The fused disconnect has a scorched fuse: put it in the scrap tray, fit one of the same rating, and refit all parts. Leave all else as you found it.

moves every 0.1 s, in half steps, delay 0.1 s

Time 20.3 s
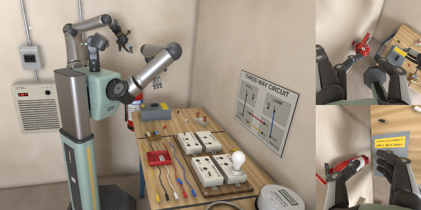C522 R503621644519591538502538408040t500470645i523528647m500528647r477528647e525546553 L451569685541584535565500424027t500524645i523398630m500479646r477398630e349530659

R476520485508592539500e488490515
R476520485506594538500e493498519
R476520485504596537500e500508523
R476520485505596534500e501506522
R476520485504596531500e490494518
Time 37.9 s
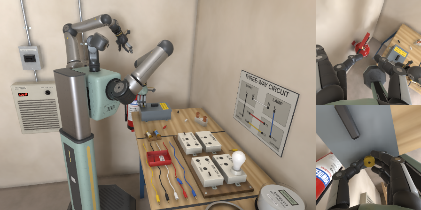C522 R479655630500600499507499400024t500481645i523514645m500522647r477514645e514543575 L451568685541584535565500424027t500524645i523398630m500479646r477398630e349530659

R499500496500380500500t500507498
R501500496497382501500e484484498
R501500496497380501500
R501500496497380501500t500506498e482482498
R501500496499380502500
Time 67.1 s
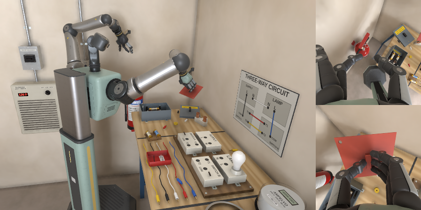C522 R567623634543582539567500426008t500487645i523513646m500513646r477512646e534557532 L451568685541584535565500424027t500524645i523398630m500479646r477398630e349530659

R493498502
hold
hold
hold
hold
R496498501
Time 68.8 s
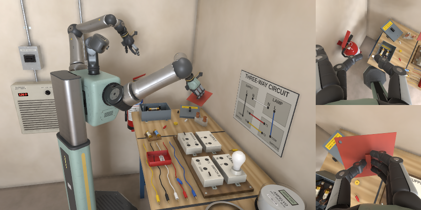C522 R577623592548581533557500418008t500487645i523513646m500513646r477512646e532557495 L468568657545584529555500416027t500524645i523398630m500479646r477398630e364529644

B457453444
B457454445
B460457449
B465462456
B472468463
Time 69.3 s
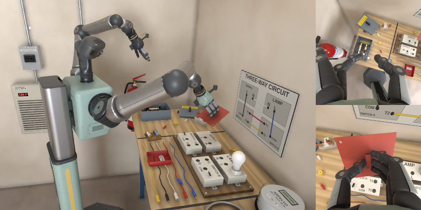C522 R582623523554581523540500408008t500487645i523513646m500513646r477512646e518557438 L489568608550584520537500407027t500524645i523398630m500479646r477398630e383529617

B480477473
B488486483
B495495493
hold
hold
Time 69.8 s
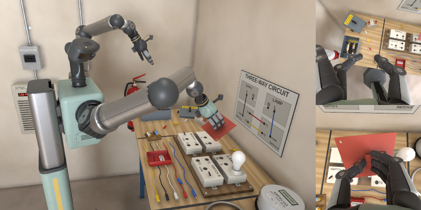C522 R580623493555581518531500405008t500487645i523513646m500513646r477512646e509557414 L494568586551584516529500404027t500524645i523398630m500479646r477398630e390530604

hold
hold
hold
hold
hold
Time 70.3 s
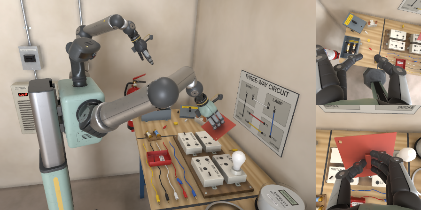C522 R580623493555581518531500405008t500487645i523513646m500513646r477512646e509557414 L494568587551584516529500404027t500524645i523398630m500479646r477398630e390529604

hold
hold
L497538522474464495500
L496578543448430490500
L497596556438416491500
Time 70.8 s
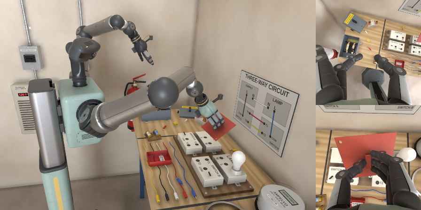C522 R580623493555581518531500405008t500487645i523513646m500513646r477512646e509557414 L494574589551585514546488412027t500524645i523398630m500479646r477398630e391535611

L497596556437414493500e501562564
L496598554438412495500e497562558
L495592549440414496500e496564554
Rt500520491m500485494r500490496 L495594549439412498500e497566550
L497596552441410498500
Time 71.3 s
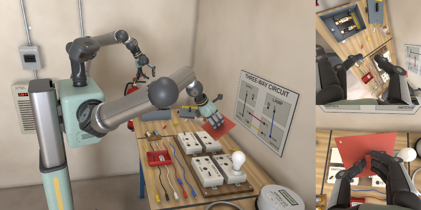C522 R580623493555581518531500405008t500487645i523513646m500513646r477512646e509557414 L494600604548588505587453489027t500524645i523398630m500479646r477398630e389553627

L499594552442412501500
L496596554442410503500
L496594554443410505500e495558528
L497594552445410506500e494552523
L497594552445408506500e497552520
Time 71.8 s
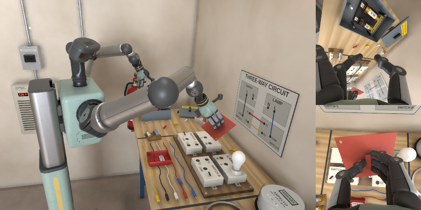C522 R580623494555581518531500405008t500487645i523513646m500513646r477512646e509557414 L493623617545589498564469570027t500524645i523398630m500479646r477398630e388567635

Rt500519491i500491496r500491496 L497594552446408509500
L495596549445410511500
L497590544449416512500
L497556527470446508500
L498516506491482501500
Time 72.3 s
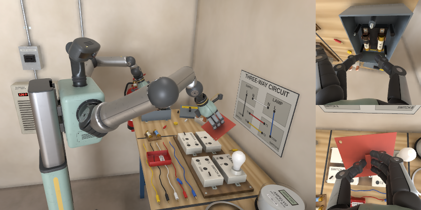C522 R580623494555581518531500405008t500487645i523513646m500513646r477512646e509557414 L493651631542590489483520597027t500524645i523398630m500479646r477398630e387581640

hold
L497496497500500500500
hold
hold
hold
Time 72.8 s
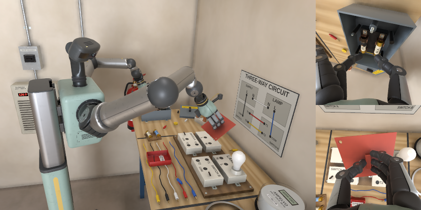C522 R580623493556581518531500405008t500487645i523513646m500513646r477512646e509557414 L492651631542590489480521596027t500524645i523398630m500479646r477398630e387582640

hold
L497496497
L499496496
hold
hold
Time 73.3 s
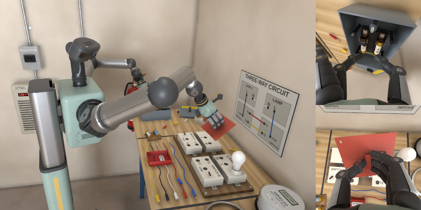C522 R580623494555581518531500405008t500487645i523513646m500513646r477512646e509557414 L493651631542590489480521596027t500524645i523398630m500479646r477398630e387582640

hold
L515522480503504499500
L532544464503506499500e540496499
L535552468
L527548484
L520546492
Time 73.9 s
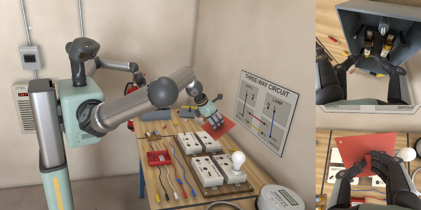C522 R580623494555581518531500405008t500487645i523513646m500513646r477512646e509557414 L498659626542590489482520596027t500524645i523398630m500479646r477398630e393581640

L517542493t500498500i500499499m500501500r500499499
L510528495t500495500m500504500
L505512498m500508500
Lt500495500m500504500
Lt500495500m500504500
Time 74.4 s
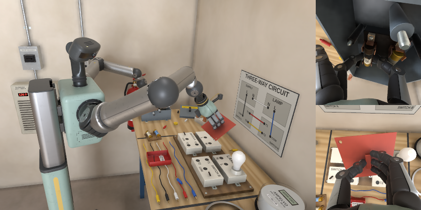C522 R580623494555581518531500405008t500487645i523513646m500513646r477512646e509557414 L503668624542590488482521596021t500520645i523399630m500482646r477399630e399584640

Lt500498500m500499500
Lt500488495i500501500m500520492r500501500
Lt500476488i500503503m500537479r500503503
Ri500491497m500485493 Lt500469481i500506505m500546467r500506505
Lt500470483i500506505m500543470r500506505
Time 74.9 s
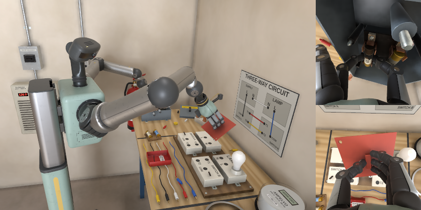C522 R580623494555581518531500405008t500487645i523513646m500513646r477512646e509557414 L503669624542590488483521596014t500517644i523403634m500485646r477403634e399584640

Li500506505r500506505
Lt500471484i500506504m500543471r500506504
hold
Li500503502r500503502
Lt500472485i500505503r500505503
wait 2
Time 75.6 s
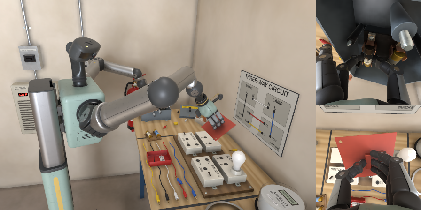C522 R580623494555581518531500405008t500487645i523513646m500513646r477512646e509557414 L503669624542590488483521596013t500516644i523413641m500485646r477413641e399584640

Li500503502m500542472r500503501
hold
Lr500503501
L496496499i500500499r500505502
L496488499i500499499r500505502
L496476499i500500499r500504502
L492456499i500503501
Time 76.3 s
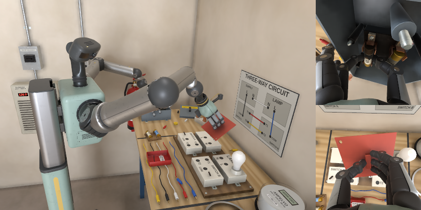C522 R580623494555581518531500405008t500487645i523513646m500513646r477512646e509557414 L503667624542590488483521596013t500516644i523416642m500485646r477421644e398583640

L485442501e487478495
L480430503i500505502e480474495
L477424505e478478497
L480442502e484484497
L489472500
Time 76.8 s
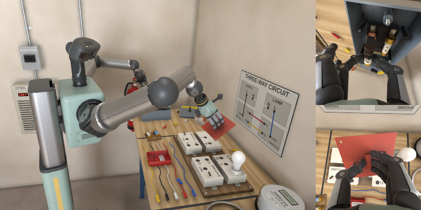C522 R580623494555581518531500405008t500487645i523513646m500513646r477512646e509557414 L498651626542590489482520596013t500516644i523421644m500485646r477422645e393579639

hold
hold
hold
hold
hold
L499500497
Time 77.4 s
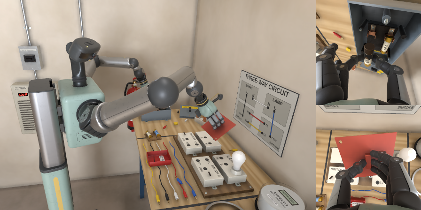C522 R580623494555581518531500405008t500487645i523513646m500513646r477512646e509557414 L498649626542590489482520596013t500516644i523422645m500485646r477422645e392578639

hold
hold
hold
L500472470502510501500
L502450439502520501500
L506458411503522503500
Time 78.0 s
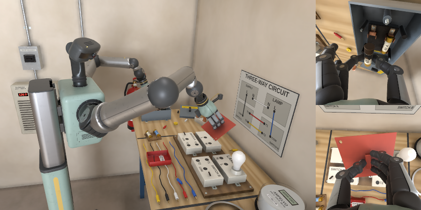C522 R580623494555581518531500405008t500487645i523513646m500513646r477512646e509557414 L498648624541590488485520597013t500516644i523422645m500485646r477422645e393577639

L507484394503522503500e543472487
L508498386501524503500e548472485
L507498388502524501500
Rm500484492r500492497 L507498388502522501500
L506498387501522503500
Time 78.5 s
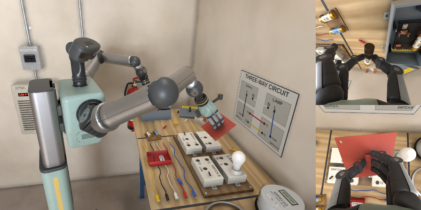C522 R580623494555581518531500405008t500487645i523513646m500513646r477512646e509557414 L500643593536591481508517598013t500516644i523422645m500485646r477422645e406569634

L506498387501522503500e563474471
L507498388500524500500e562474467
L507496388500524500500e566476464
L506496387500522500500e569480461
L506498387500522500500e571484455
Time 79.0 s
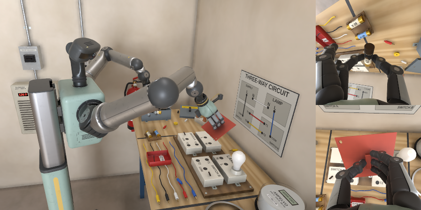C522 R580623493555581518531500405008t500487645i523513646m500513646r477512646e509557414 L503643566530592476526516595013t500516644i523422645m500485646r477422645e420563628

L507498388501524498500e570486450
L507498390501524498500e569488448
L505500389498524499500e567488441
L507498390498522499500
L507496390499522497500
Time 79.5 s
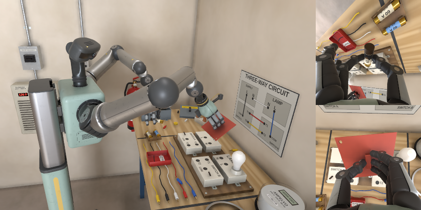C522 R580623493555581518531500405008t500487645i523513646m500513646r477512646e509557414 L505643535524592470546516587013t500516644i523422645m500485646r477422645e439558614

L507498390499522497500
L507502390499524497500
L506510398499522497500e550504429
L504524410497522497500e547512434
L502554435497522497500e544532452
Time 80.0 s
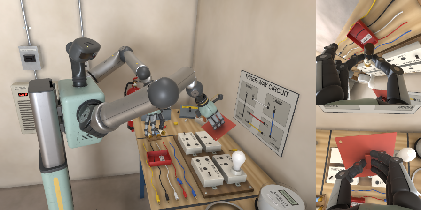C522 R580623493555581518531500405008t500487645i523513646m500513646r477512646e509557414 L507645503518592464565516574013t500516644i523422645m500485646r477422645e457558591

L502576458497522497500
L500556481499514497500
L497518497
hold
hold
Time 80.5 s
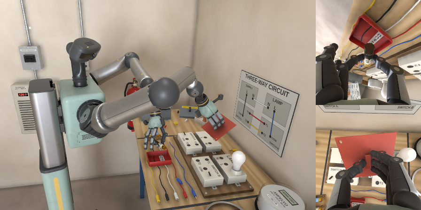C522 R580623493555581518531500405008t500487645i523513646m500513646r477512646e509557414 L508657495515591461574516565013t500516644i523422645m500485646r477422645e463565587

L497498501
hold
L499500502
L499498504
hold
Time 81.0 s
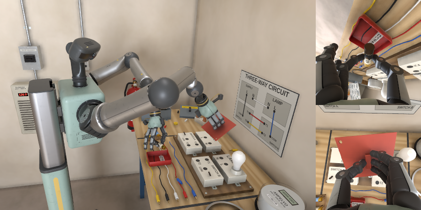C522 R580623493555581518531500405008t500487645i523513646m500513646r477512646e509557414 L508657495515591461574516565013t500516644i523422645m500485646r477422645e463565587

L497498503
hold
hold
L494528494
L489558488
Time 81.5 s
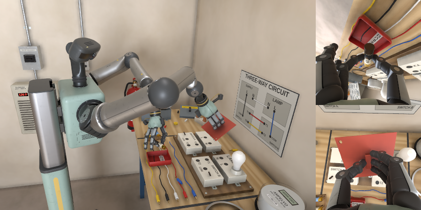C522 R580623493555581518531500405008t500487645i523513646m500513646r477512646e509557414 L508659494515591461574516565013t500516644i523422645m500485646r477422645e464566587

L488572485501502498500
L489568488e522536478
L492552493
L494536498500500500500t500479490m500534481
L496518501t500492497m500513495
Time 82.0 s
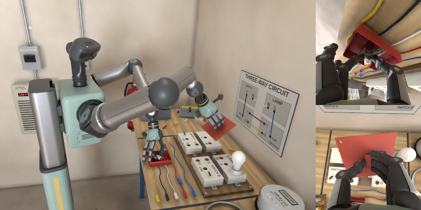C522 R580623493555581518531500405008t500487645i523513646m500513646r477512646e509557414 L506675491515591461575516565013t500516644i523422645m500485646r477422645e469575583

Lt500501500m500500501
Lm500500499
Lt500501500m500501499
L497502503t500502500m500501499
Lt500504500m500499499
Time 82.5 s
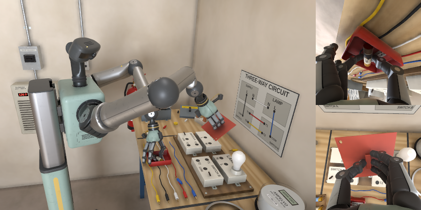C522 R580623493555581518531500405008t500487645i523513646m500513646r477512646e509557414 L506676491515591461575515565018t500517644i523422645m500482647r477422645e469576583

Ri500490496 Lt500505501
Lt500506501
hold
Lt500507501
Lt500507502
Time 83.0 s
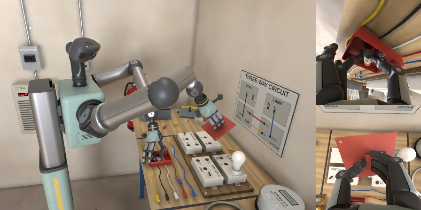C522 R580623493555581518531500405008t500487645i523513646m500513646r477512646e509557414 L506676491515591461575516565020t500519643i523422645m500481646r477422645e469576583

hold
hold
L499472502t500506502
L499440504t500509502i500496498m500497500r500495498
L495416509500504500500t500503501i500486492m500497501r500486493
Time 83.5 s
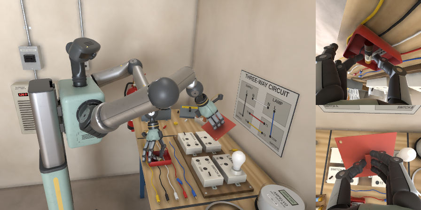C522 R580623493555581518531500405008t500487645i523513646m500513646r477512646e509557414 L506670492515591461575515565027t500525645i523421644m500480646r477421645e468572584

L492408518501508498500t500500501i500483491m500497501r500484490
L487418536501512498500t500498500i500486492r500484489e462448531
L486436559503514499500i500489492r500488491
L484464581503514497500i500494495m500499500r500491493
L483486598501514496500i500493494
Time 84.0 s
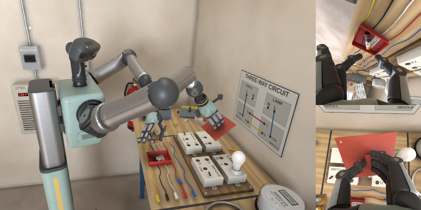C522 R580623493555581518531500405008t500487645i523513646m500513646r477512646e509557414 L504652501513591461581513558029t500525645i523404635m500478647r477401632e459561591

L479498607503516499500i500493494r500498498
L478498607503516499500i500496496e444498569
L478498605503514499500r500497497e440496564
L478498605503514497500e436500560
L478500607503514497500e436504556
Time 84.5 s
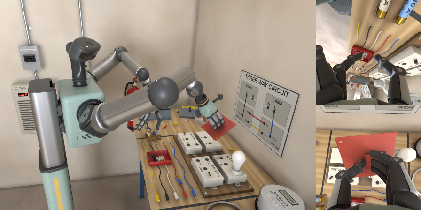C522 R580623493555581518531500405008t500487645i523513646m500513646r477512646e509557414 L499652530510591461588510546030t500525645i523398630m500477647r477400631e444560611

L480502605503514499500e440506551
L481522591503514499500r500496497e457512538
L486540571501514496500
L491530537501510498500r500498498
L498510512
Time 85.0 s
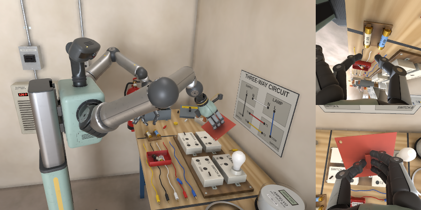C522 R580623493555581518531500405008t500487645i523513646m500513646r477512646e509557414 L495657553508591460594507534030t500525645i523398629m500477647r477397629e429563623

hold
hold
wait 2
L497498501
hold
L496498499
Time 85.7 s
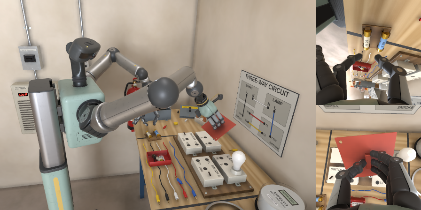C522 R580623493555581518531500405008t500487645i523513646m500513646r477512646e509557414 L495657553507592461594507534030t500525645i523398629m500477647r477397629e429564624

hold
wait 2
L490534492t500499500m500501500
L484568486502502501500
L485576488
L493562495t500498500m500502500
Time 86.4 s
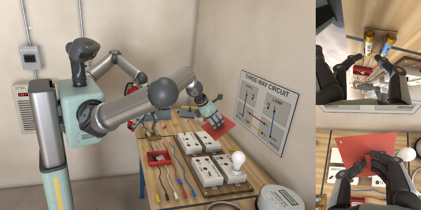C522 R580623493555581518531500405008t500487645i523513646m500513646r477512646e509557414 L493668551506592461594507533028t500524645i523398629m500478647r477397629e433569624

L496538499t500495500m500505500e516516497
L496516501t500495500m500505500
Lt500495500m500505500
Lt500495500m500505500
Lt500495500m500505500
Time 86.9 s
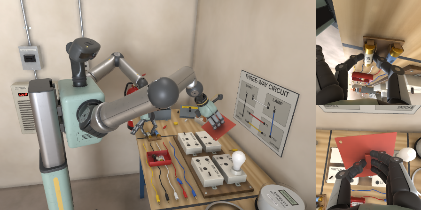C522 R580623493555581518531500405008t500487645i523513646m500513646r477512646e509557414 L492674551507592461594507533018t500519645i523398629m500483647r477397629e435572624

Lt500493497i500501501m500510496r500501501
Lt500481491i500504503m500529485r500505505
L498500499t500472484i500506505m500542472r500506505
Lt500474486i500506505m500538476r500506505
Li500506505m500539476r500506505
Lt500474487i500506505r500506505
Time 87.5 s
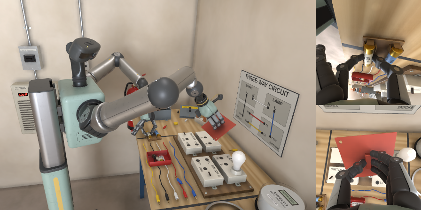C522 R580623493555581518531500405008t500487645i523513646m500513646r477512646e509557414 L492674551507592461594507533013t500516644i523403634m500485646r477403634e435572624

Lt500474486i500507505m500540475r500507505
L497492501i500507504
L497468501i500507504
L497438503500496500500i500507504r500504502
L496414511501478503500i500507504r500504502
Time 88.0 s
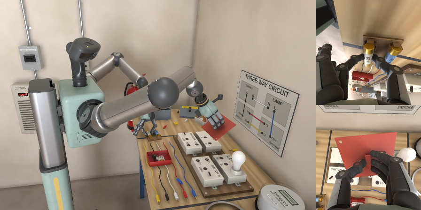C522 R580623493555581518531500405008t500487645i523513646m500513646r477512646e509557414 L492672551507592461594507533013t500516644i523412640m500485646r477411640e434570624

L496402524502462505500i500507504r500505503
L497414539502456505500i500506503r500505503e446462509
L500430553501454504500e445472511
L500454572501452504500
L501476589501452503500
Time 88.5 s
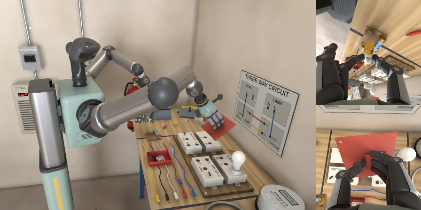C522 R580623493555581518531500405008t500487645i523513646m500513646r477512646e509557414 L493648562516593467576509565013t500516644i523421645m500485646r477418644e417561628

L501492600499454502500
L503498605497454501500
L503500605497452501500e452520521
L502498603496452501500e456516516
L502498603496454499500
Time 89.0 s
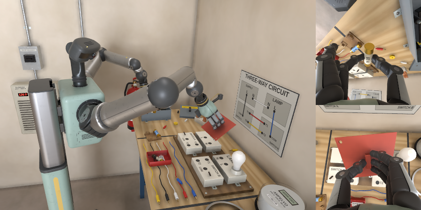C522 R580623494555581518531500405008t500487645i523513646m500513646r477512646e509557414 L494647586526593475544512589013t500516644i523422645m500485646r477418644e405566633

L502500603496454499500
L502500603494454498500e468540518
L500502602492454497500
L501510594491454495500
L501518581491456495500
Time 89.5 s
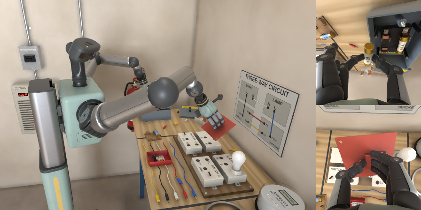C522 R580623494555581518531500405008t500487645i523513646m500513646r477512646e509557414 L496648618538591484498518598013t500516644i523422645m500485646r477418644e392576638

L501514547497474497500
hold
hold
L499496497500500500500
hold
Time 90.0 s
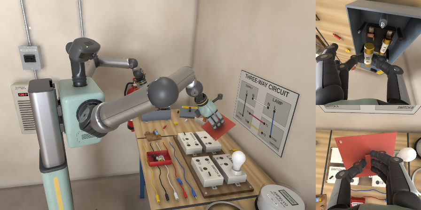C522 R580623494555581518531500405008t500487645i523513646m500513646r477512646e509557414 L496650626541590488483520596013t500516644i523422645m500485646r477418644e391578639

hold
hold
hold
L499498496
hold
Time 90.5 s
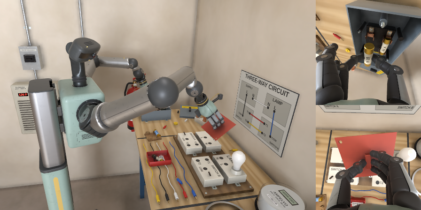C522 R580623494555581518531500405008t500487645i523513646m500513646r477512646e509557414 L496650626541590488482521596013t500516644i523422645m500485646r477418644e391578639

L498498495
hold
hold
hold
L513528498
L527558497500502500500
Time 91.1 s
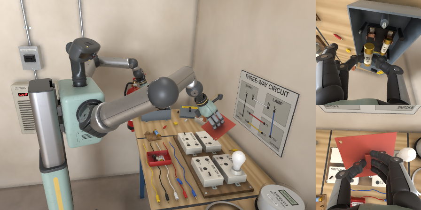C522 R579623494556581518531500405008t500487645i523513646m500513646r477512646e509557414 L497652626542590488483521596013t500516644i523422645m500485646r477418644e392579639

L529566495e542510500
L526556492
L515538495
L501526496
L496518499
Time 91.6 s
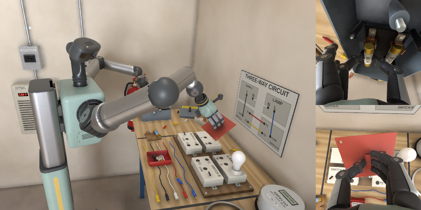C522 R580623494555581518531500405008t500487645i523513646m500513646r477512646e509557414 L503666625541590487483521596013t500516644i523422645m500485646r477418644e399582640

L496520499
L496526499
L496532501m500541473
L496528501t500474486m500542472
L496524499t500472485m500543472
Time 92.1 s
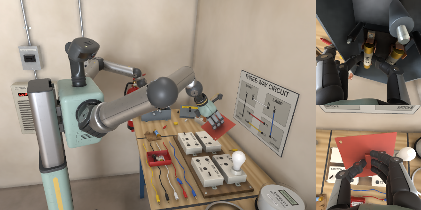C522 R579623493556581518531500405008t500487645i523513646m500513646r477512646e509557414 L503668625543589488484521596013t500515643i523422645m500484645r477418644e399583640

L496514499t500470483m500546468
L496504499t500469482m500547467
L496502499m500548466
hold
hold
